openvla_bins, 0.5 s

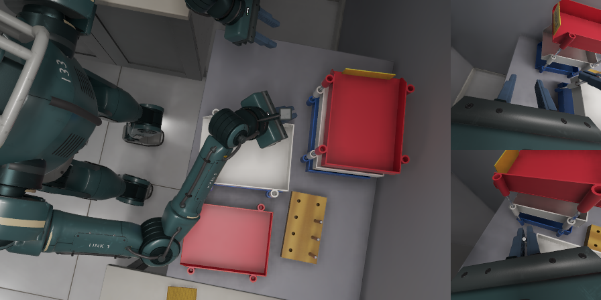R 146 -84 948, 67 -20 71, 39 91 -12, 6. L 105 -264 939, 72 20 67, -15 98 -13, 40. Base. Camera 1100, 0 -13 -99

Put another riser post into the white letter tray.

128 127 122 130 129 129 54 128 128 128 128 128 128 92 128 128 128
